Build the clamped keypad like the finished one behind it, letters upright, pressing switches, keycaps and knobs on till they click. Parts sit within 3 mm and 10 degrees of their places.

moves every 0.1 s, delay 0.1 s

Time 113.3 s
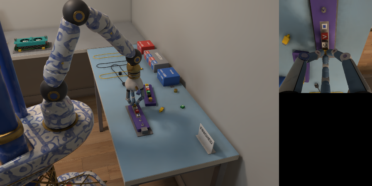C534 R495687508500600500404500528006t500488647i510506647m491506647e443568482

R500506500t500505500i495497500m504497500
R500507500t500501499i498499499m502499499
R500510500t500516491i480489486m520489486
R500511500t500529479i465480467m535480467
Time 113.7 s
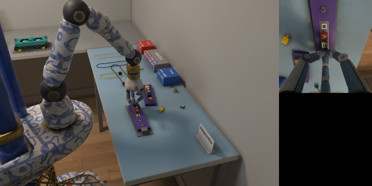C534 R495688508501600500404501528000t500492647i507504647m493504647e443568483

R500510500t500536470i459477452m541476452
Ri460477453m540477453
hold
Rt500534472i460477454
R500508500t500533473i461477455m539477455
R500504500t500523482i470483470m530482470
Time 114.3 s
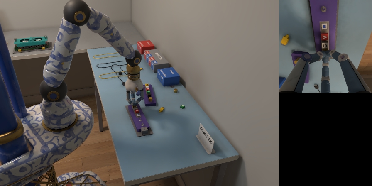C534 R495689508501600500404501528000t500495645i505503645m495503645e444568483

R503498500501501498500t500502495i493496492m507496492
R517491502505505490500t500485501i512507501m488507501
R532485504509509481500t500485502i514509502m486509502
R546487507512513476500
